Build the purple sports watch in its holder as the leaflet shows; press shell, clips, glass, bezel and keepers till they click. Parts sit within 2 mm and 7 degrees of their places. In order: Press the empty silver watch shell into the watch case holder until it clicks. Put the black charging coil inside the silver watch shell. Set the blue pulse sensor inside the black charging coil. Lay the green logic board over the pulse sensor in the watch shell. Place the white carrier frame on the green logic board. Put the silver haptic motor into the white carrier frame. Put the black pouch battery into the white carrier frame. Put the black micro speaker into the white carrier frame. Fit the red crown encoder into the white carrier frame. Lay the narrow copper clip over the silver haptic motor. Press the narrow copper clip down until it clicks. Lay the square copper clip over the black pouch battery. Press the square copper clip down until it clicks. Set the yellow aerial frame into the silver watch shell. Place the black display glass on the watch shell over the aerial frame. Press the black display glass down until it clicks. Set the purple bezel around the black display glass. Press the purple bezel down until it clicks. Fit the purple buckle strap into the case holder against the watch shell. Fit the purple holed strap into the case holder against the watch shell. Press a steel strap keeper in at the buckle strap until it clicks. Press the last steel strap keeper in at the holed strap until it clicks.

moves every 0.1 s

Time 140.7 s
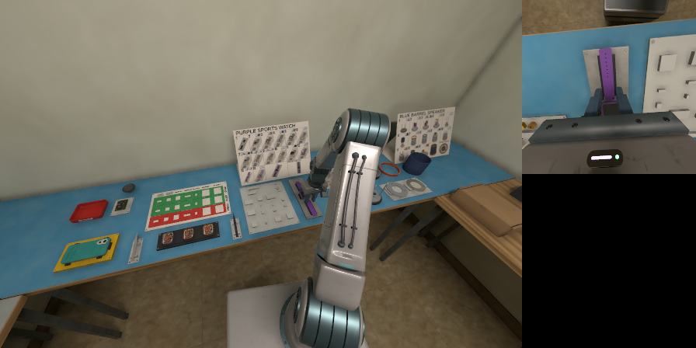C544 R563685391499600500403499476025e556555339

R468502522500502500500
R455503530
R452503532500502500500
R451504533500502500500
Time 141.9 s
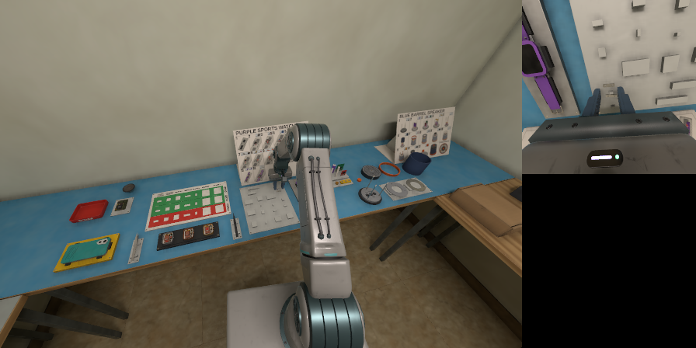C544 R527689415500600499402500481030e534570351

hold
R500506500
R500512500
R500512500
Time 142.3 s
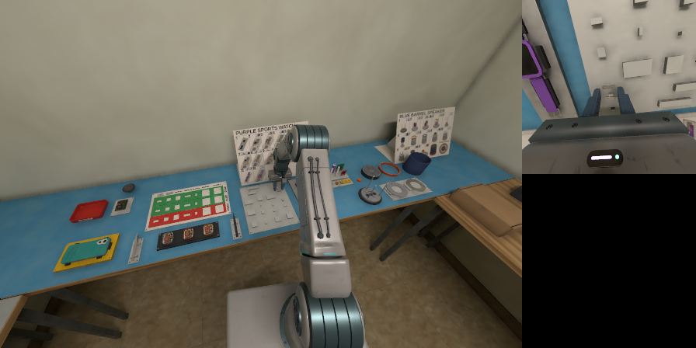C544 R527692415500600499402500481030e534571352

R500506500
hold
R500500500
R500500500500500500487
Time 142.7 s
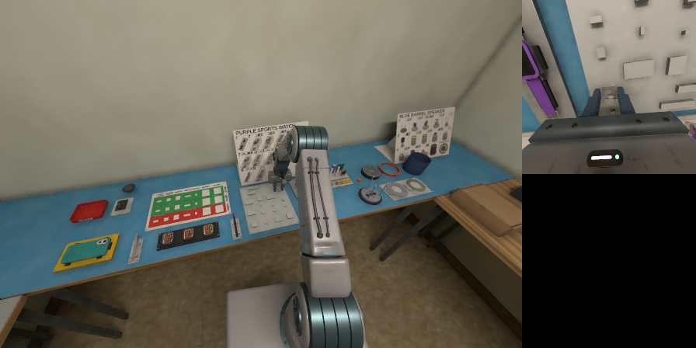C544 R527693415500600499402500481030e534572353

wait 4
R500500500500500500494
hold
hold
R500492500
R500486500
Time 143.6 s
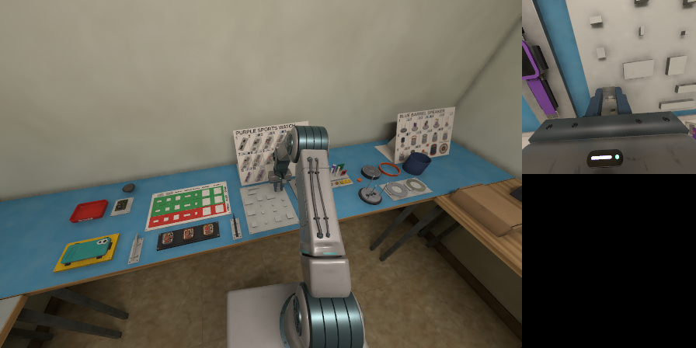C544 R527692415500600499402500480023e534572352

R500487500
hold
hold
hold
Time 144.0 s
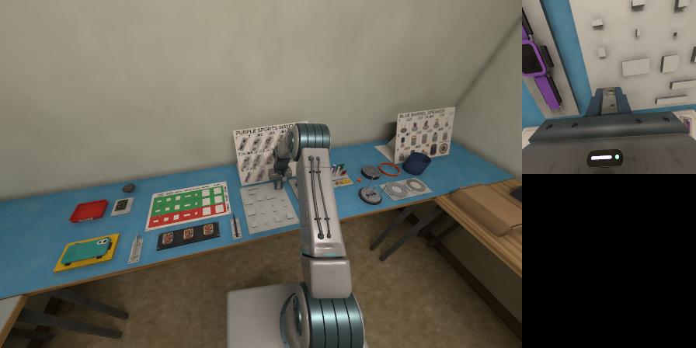C544 R527689415500600499402500481023e534570351

R519498499500499500500
R538495498
R553493496500498500500
R555493496500497500500
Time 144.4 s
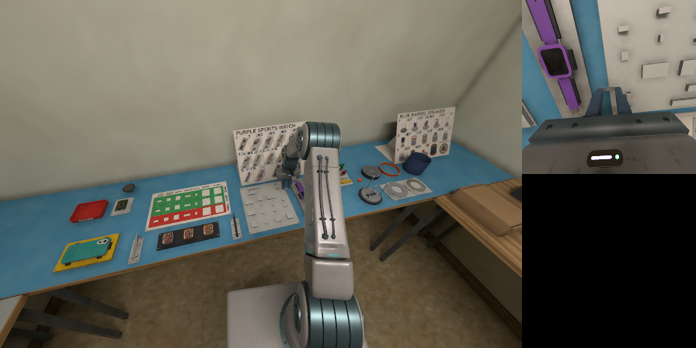C544 R539687415500600499402500479023e541568350

R552498496
R546502497500498500500
R528503498
R510501500
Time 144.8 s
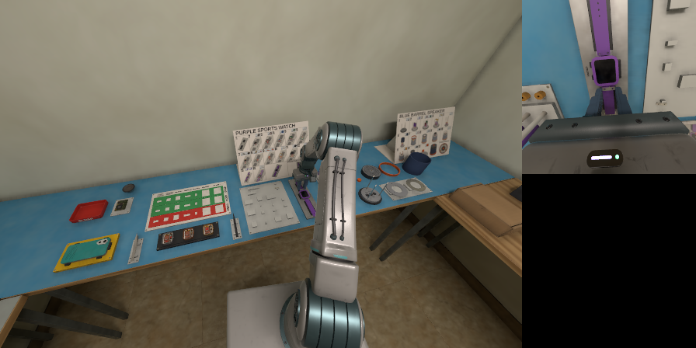C544 R557687413499600499403499476023e552568349

hold
hold
R501503500
R500505499
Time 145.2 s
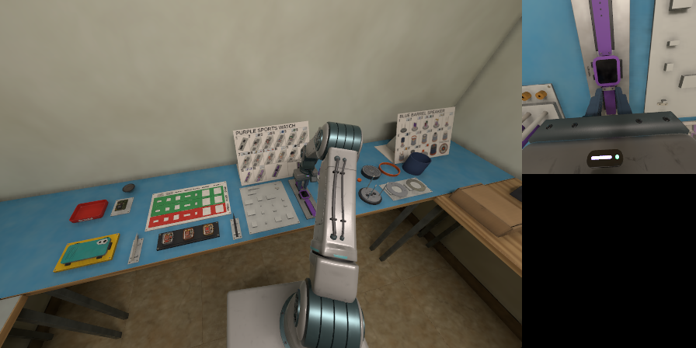C544 R557687414500600499403499476023e552569349

R500506500
R500505500
R500505500
R500505500
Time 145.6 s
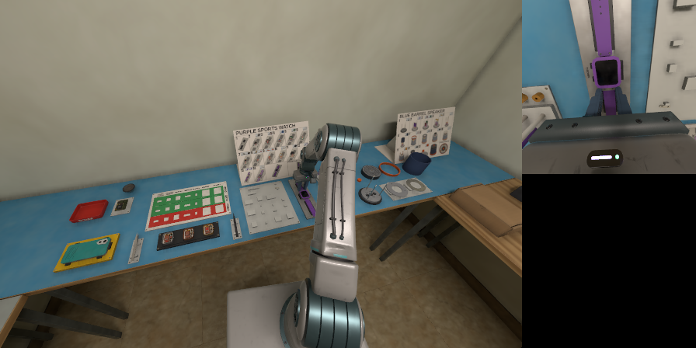C544 R557689414500600499403499476023e552570350

R500507500
R500508500
hold
hold
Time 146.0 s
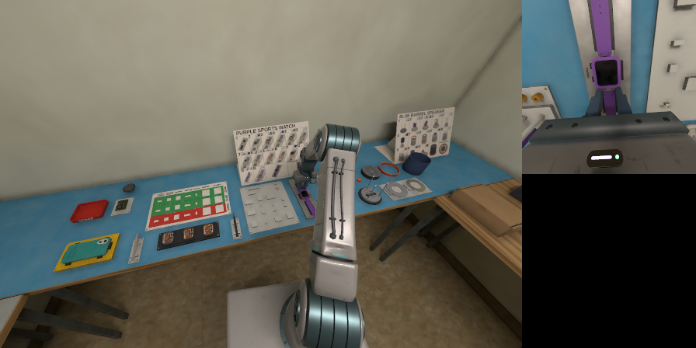C544 R557690414500600499403500476023e552570351

R500505500
R500502500
hold
hold
R500500500
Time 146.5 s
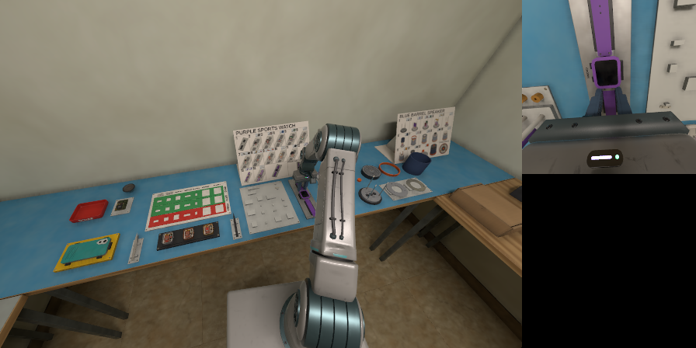C544 R557690414500600499403499476023e552570350

R500499500
hold
R500498500
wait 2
R500498500500500500510
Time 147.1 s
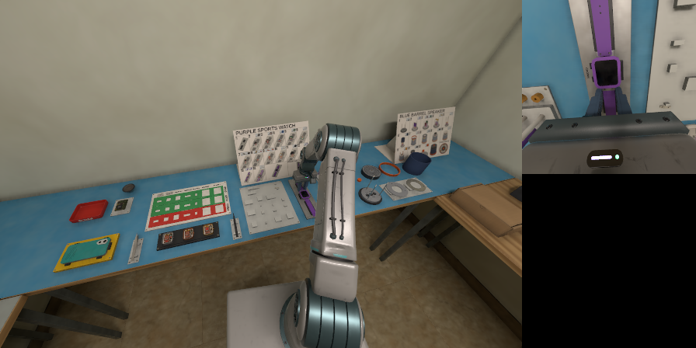C544 R557690413500600499403499476023e552570350

R500498500500500500505
hold
hold
R500496499
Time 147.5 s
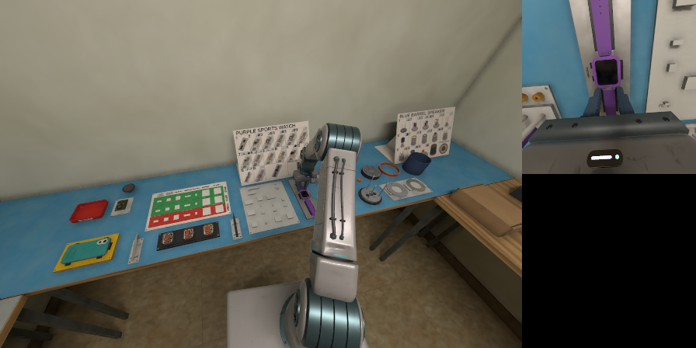C544 R557689413500600499403499476028e552570350

R500488499
R500486500
R500492500
hold
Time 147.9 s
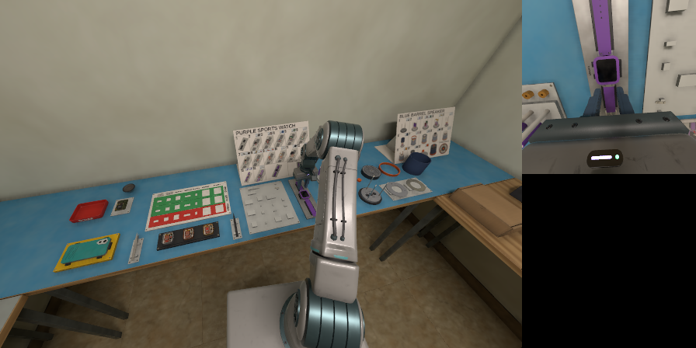C544 R557685413500600499403499476028e552567349

hold
R487501502500502500503
R472502504500503500500
R460502505500504500500
